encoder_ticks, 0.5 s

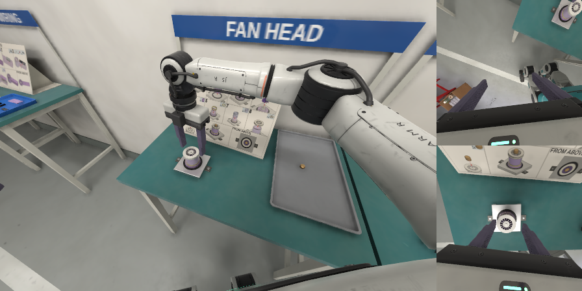R joints 95 3 -92 64 -85 91 -79, 522 14 901, 0 0 -100, -64 -77 0, 73. L joints 9 123 17 117 131 -96 31, 303 357 1084, 0 0 -100, 0 -100 0, 128. Torso joints 299. Base. Head -10 45. Camera 150 -13 1270, 70 -12 -71, -17 -99 0
3132,2086,1007,2780,1084,3086,1147,73,2147,3445,2244,3374,3540,952,2406,128,299,0,0,2048,1935,2560

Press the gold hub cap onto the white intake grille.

3151,2332,1002,3033,1095,3086,1153,43,2147,3444,2243,3376,3538,953,2407,128,300,0,0,2048,1935,2560
